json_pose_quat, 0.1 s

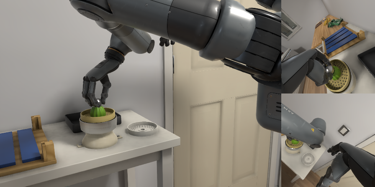R 429 85 314, 0 0 -100, 100 0 0, 96, tips 17 -13 122, 29 106 123, 6 107 125, -18 107 121. L 556 305 139, 0 -1 -100, 6 -100 1, 17, tips 16 -32 122, 25 -67 124, 6 -63 123, -14 -64 121. Base. Camera -194 646 344, 81 -54 -22, -56 -82 -4
{"right": {"position": [0.429, 0.085, 0.314], "rotation": [0.000, 0.707, 0.707, 0.000], "gripper": 0.096, "thumb": [0.017, -0.013, 0.122], "index": [0.029, 0.106, 0.123], "middle": [0.006, 0.107, 0.125], "ring": [-0.018, 0.107, 0.121]}, "left": {"position": [0.556, 0.305, 0.139], "rotation": [0.007, 0.999, 0.032, 0.001], "gripper": 0.017, "thumb": [0.016, -0.032, 0.122], "index": [0.025, -0.067, 0.124], "middle": [0.006, -0.063, 0.123], "ring": [-0.014, -0.064, 0.121]}, "base": [0.000, 0.000, 0.000]}

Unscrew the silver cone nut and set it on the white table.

{"right": {"position": [0.429, 0.086, 0.314]}, "left": {"position": [0.559, 0.306, 0.141], "rotation": [0.001, 0.976, 0.218, -0.001], "gripper": 0.002, "thumb": [0.025, -0.067, 0.104], "index": [0.023, -0.042, 0.114], "middle": [0.006, -0.056, 0.120]}}
